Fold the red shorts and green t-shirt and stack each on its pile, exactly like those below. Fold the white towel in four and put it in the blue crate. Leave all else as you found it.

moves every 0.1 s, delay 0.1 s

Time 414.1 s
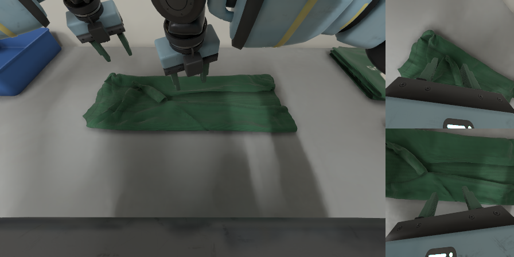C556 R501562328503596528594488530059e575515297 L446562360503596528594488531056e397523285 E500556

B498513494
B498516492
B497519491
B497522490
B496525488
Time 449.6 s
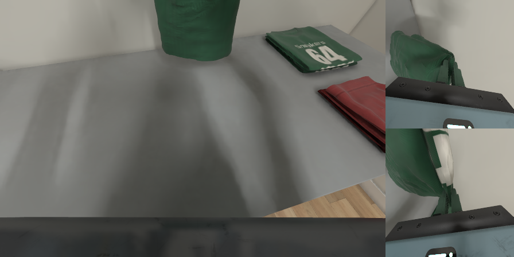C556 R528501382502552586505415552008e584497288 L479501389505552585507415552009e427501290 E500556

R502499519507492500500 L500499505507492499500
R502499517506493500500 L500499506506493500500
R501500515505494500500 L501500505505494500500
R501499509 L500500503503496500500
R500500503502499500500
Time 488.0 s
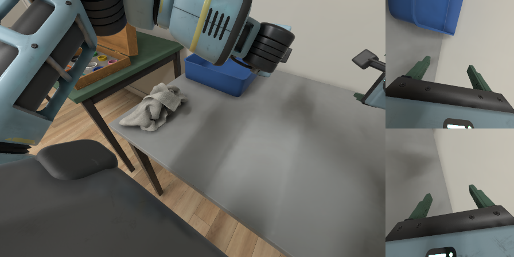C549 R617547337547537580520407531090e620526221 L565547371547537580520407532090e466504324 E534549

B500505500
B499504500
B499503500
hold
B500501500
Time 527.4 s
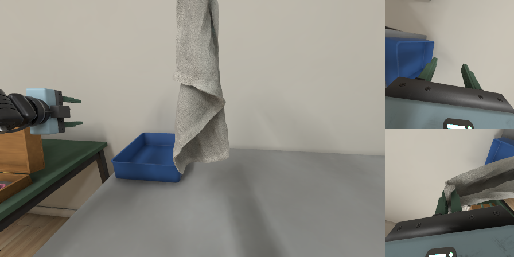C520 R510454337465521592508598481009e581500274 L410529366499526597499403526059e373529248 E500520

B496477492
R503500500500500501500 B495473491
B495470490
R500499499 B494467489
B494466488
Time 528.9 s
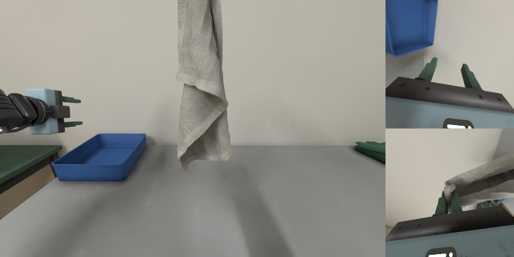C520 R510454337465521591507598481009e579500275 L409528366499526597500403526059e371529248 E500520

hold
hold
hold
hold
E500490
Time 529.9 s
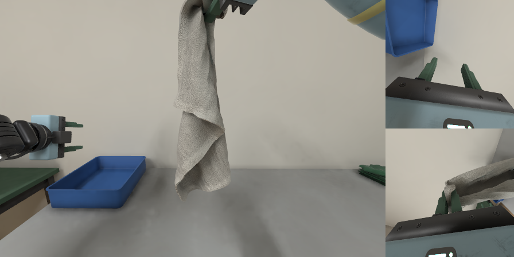C510 R510458337465521592507598481009e580504274 L410533366499526597499403526059e372533248 E500510

hold
hold
hold
hold
hold
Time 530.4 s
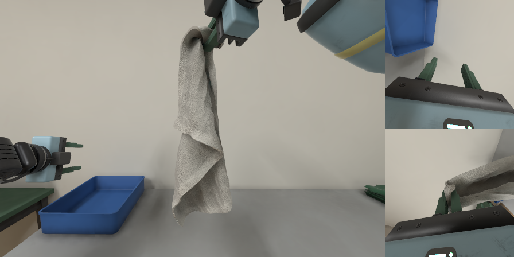C506 R510460337465521592507598481009e580507275 L410535366499526597499403526059e372535248 E500506

hold
hold
hold
hold
hold
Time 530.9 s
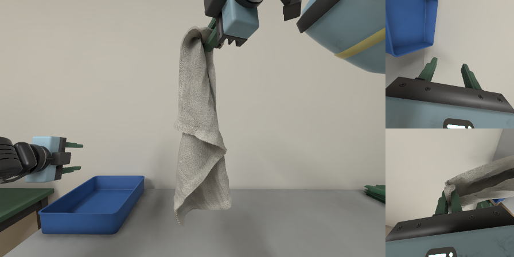C506 R510460337465521592507598481009e580507275 L410535366499526597499403526059e372535248 E500506

hold
hold
hold
hold
hold
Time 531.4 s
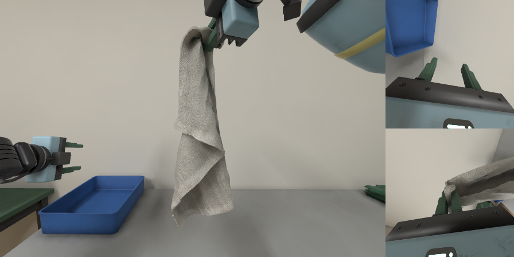C506 R510460337465521592507598481009e580507275 L410535366499526597500403526059e372535248 E500506

hold
hold
hold
hold
hold
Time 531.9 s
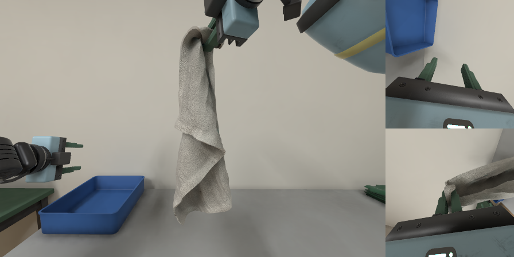C506 R510460337465521592507598481009e580507275 L410535366499526597499403526059e372535248 E500506

hold
hold
hold
hold
hold
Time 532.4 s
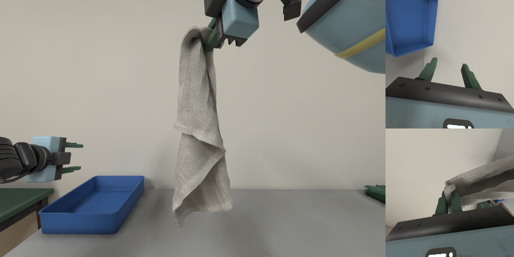C506 R510460337465521592507598481009e580507275 L410535366499526597500403526059e372535248 E500506

hold
hold
hold
hold
hold
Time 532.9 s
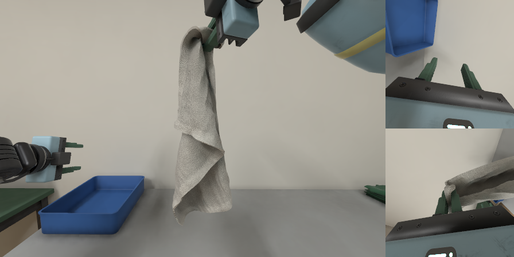C506 R510460337465521592507598481009e580507275 L410535366499526597500403526059e372535248 E500506

hold
hold
hold
hold
hold
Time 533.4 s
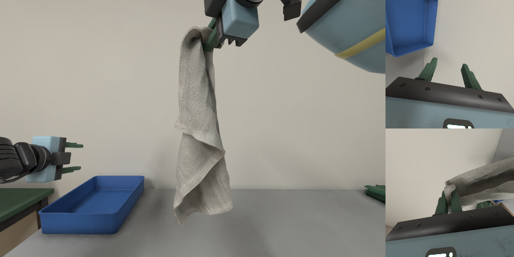C506 R510460337465521592507598481009e580507275 L410535366499526597499403526059e372535248 E500506

hold
hold
hold
hold
hold
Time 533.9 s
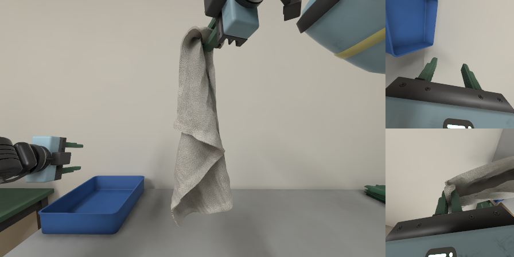C506 R510460337465521592507598481009e580507275 L410535366499526597499403526059e372535248 E500506

hold
hold
hold
hold
hold
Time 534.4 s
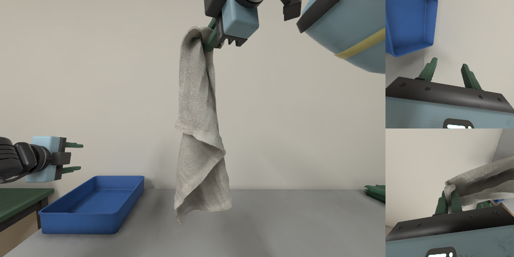C506 R510460337465521592507598481009e580507275 L410535366499526597500403526059e372535248 E500506

hold
hold
hold
hold
hold
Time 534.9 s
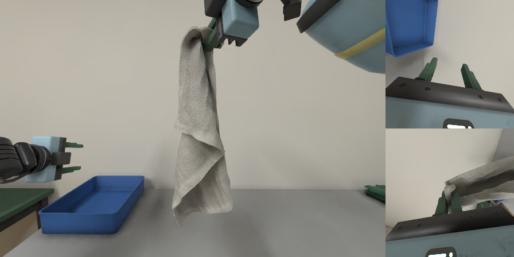C506 R510460337465521592507598481009e580507275 L410535366499526597500403526059e372535248 E500506

hold
L502498499498503498500
L505495498496505496500e500500500
L506493498494506495500e501501502
L507493497493508495500e501502503
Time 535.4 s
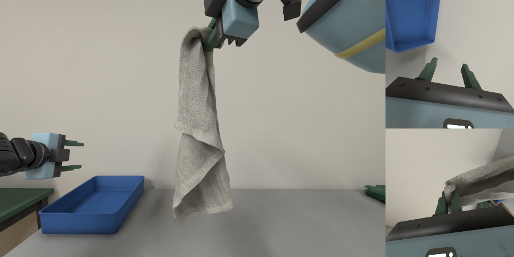C506 R510460337465521592507598481009e580507275 L411534366505530595497405530059e372535248 E500506

L508491497494509495500
L509492496493509494500
L510491495492510493500
L511490495492510493500
L511491495492511493500
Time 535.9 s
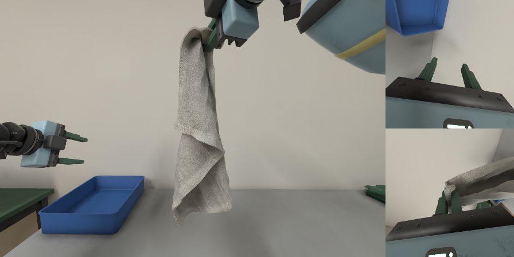C506 R510461337465521592507598481009e580507275 L416529364525541588493410544059e373534250 E500506

L512491494491512493500
L513490493491512492500
L514490492491512491500
L515491491490512491500
L515491491490513491500
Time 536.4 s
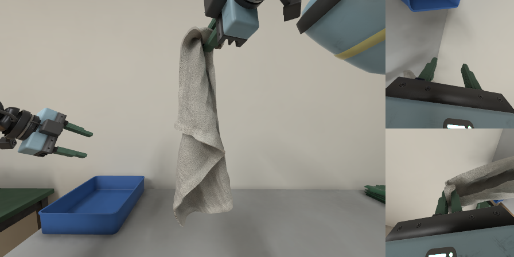C506 R510461337465521592507598481009e580507275 L424523359553549570491422562059e377532256 E500506

L515491491490512491500
L515492490490510490500
L515492490490507489500
L515492491490505488500
L516491491491504487500
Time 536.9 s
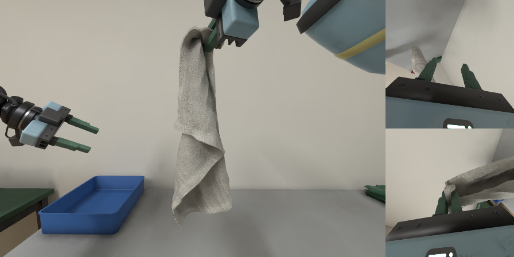C506 R510461337465521592507598481009e580507275 L432518355572548551489435575059e382531261 E500506

L516491490491503487500
L516491489490504487500
L517492489490504487497
L517492489491503487500e499502501
L517492489491503487500e498503499
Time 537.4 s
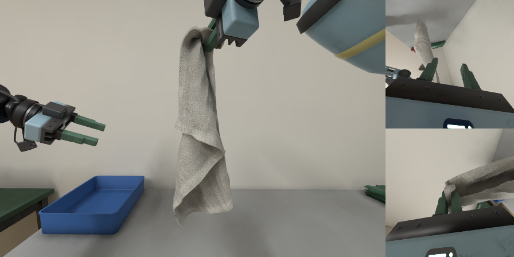C506 R510461337465521592507598481009e580507275 L441513349585536538481454587056e383533263 E500506

L516492488491504487500
L516493489492504488500
L516494489492503489500
L516494489492503489500
L515494489492503489500
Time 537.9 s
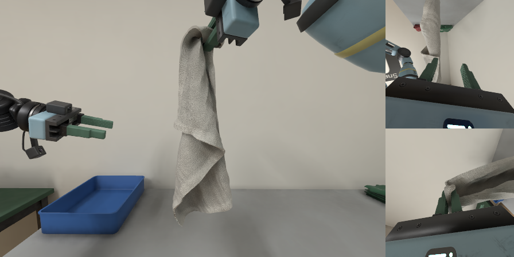C506 R510460337465521592507598481009e579506274 L450509343594520528478474594056e382536263 E500506

L515495489493503490500
L514495490493503490500
L513495491494503490500
L512497491494503492500
L511497491494502493500
